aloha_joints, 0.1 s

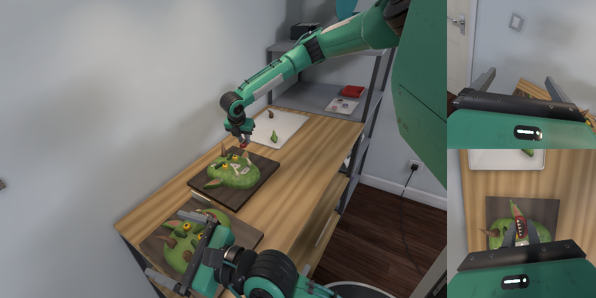R joints 45 64 -70 100 56 -89 -34, 486 -481 148, -11 -32 -94, -95 32 0, 24. L joints -5 9 -22 118 -14 -24 -147, 576 93 285, 95 -29 -7, -27 -93 23, 110. Torso joints 855. Base. Camera 374 339 688, 20 -80 -57, -98 -16 -13
[-0.090, 0.161, -0.390, 2.051, -0.236, -0.426, -2.573, 1.00, 0.781, 1.120, -1.219, 1.742, 0.976, -1.548, -0.590, 0.22, 0.855, 0.000, 0.000, 0.000]

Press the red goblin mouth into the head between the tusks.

[-0.089, 0.162, -0.391, 2.053, -0.236, -0.429, -2.573, 1.00, 0.797, 1.026, -1.238, 1.762, 0.999, -1.634, -0.374, 0.00, 0.854, 0.000, 0.000, 0.000]
